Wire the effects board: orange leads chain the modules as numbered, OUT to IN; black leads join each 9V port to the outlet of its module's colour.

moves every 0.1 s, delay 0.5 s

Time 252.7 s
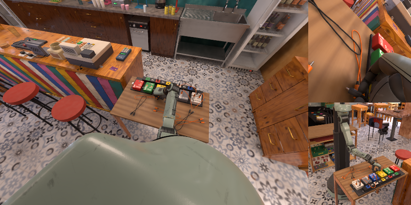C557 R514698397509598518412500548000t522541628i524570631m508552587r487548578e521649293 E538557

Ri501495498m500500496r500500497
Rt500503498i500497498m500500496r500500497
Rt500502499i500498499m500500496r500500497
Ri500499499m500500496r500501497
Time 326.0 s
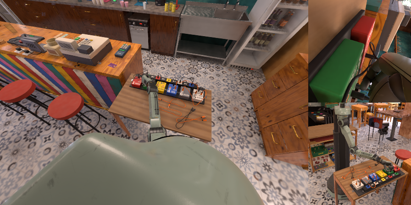C557 R493674437539540583410497544014t522533629i523580630m508552590r487548579e507650292 E538557

R494485490497501502500
R493476490492501504500
R494468491487502506500
R493465491483503508500
R492467488480503510500
R490472483480502510500
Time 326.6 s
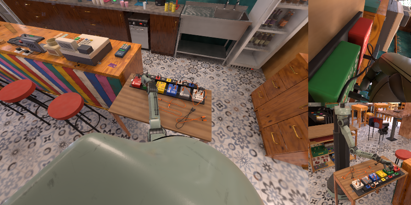C557 R492672435540541582411497545014t522533629i523580630m508552590r487548579e507651291 E538557

R487479478482501510500
R488487480486500508500
R492492487490500506500
R496496494494500503500
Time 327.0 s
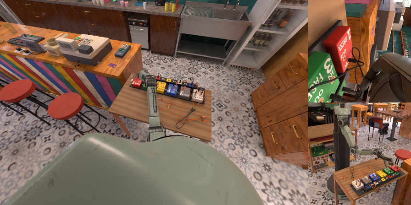C557 R489660430537558572412497547014t522533629i523580630m508552590r487548579e505648295 E538557

hold
hold
hold
R505501493499502501500i500499500
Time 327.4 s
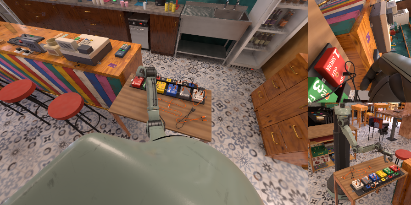C557 R484652421529579554413498550014t522533629i523580630m508552590r487548579e505644302 E538557

R511503486497504502500t500504500i501495500
R519505475495507503500
R526506465494510504500t500504500
R530508460493512505500t500501500i499500500
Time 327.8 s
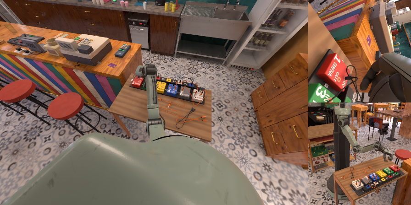C557 R483651419527582550413498550014t522533629i523580630m508552590r487548579e505642303 E538557

R532508458492513506500t501503498i501495498m500500498r500500499
R533509457492513506500t500498500i500499500m500500499r500500501
R532509457492513507500t500499500m500500501
R532509457492513507500t500507497i501493497m500500499r500500498
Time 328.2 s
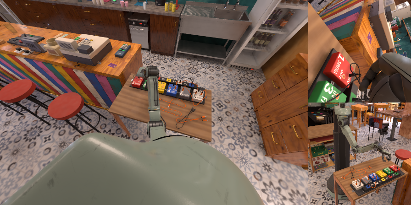C557 R488652412528585545416498555009t522536629i524576630m508552590r487548580e506645300 E538557

R533509457493513507500t500500501i500501500m500500501r500500499
R533509457493513507500t500500501r499500500
R533509457493513508500i499505502r500500501
R534509457494513508500r500500501
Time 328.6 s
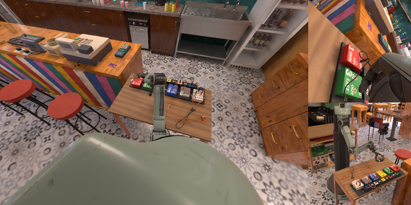C557 R502656394527591531428498570005t523539628i524572629m508552588r487548579e511652288 E538557

R534509457494512508500
R533510457495512508500
R534510456495513508500
R534510456495513509500
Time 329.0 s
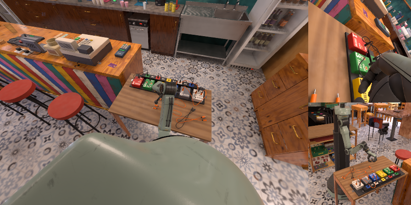C557 R516660374521596517443498582004t523539628i524573629m508552589r487548579e516657275 E538557

R534509456496513509500
R533509457497512508500
R533509458497512508500
R532509459497512509500
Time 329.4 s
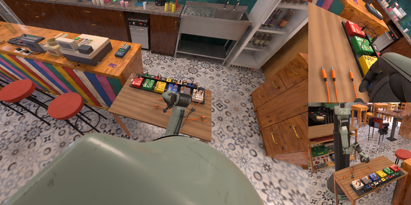C557 R530664355510599507460498592006t522539629i524574630m508552590r487548580e518661262 E538557

R530509460497511508500
R524508469498509506500
R516505480499506504500
R508503490
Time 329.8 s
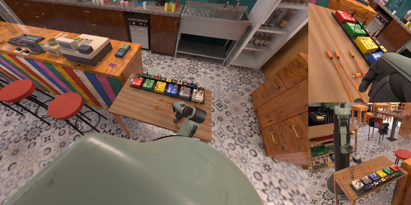C557 R544668335497600501479498598006t522539629i524574630m508552590r487548580e516662250 E538557

hold
hold
R500500500499500500500
hold
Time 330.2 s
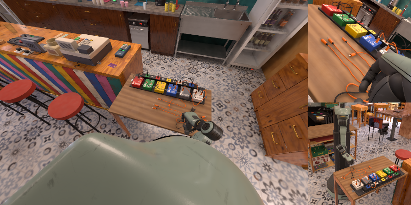C556 R556672319484599501495499600006t522539629i524574630m508552590r487548580e514662245 E538557

hold
R498503501500501501500
R495507501500503503500
R490514502500505505500
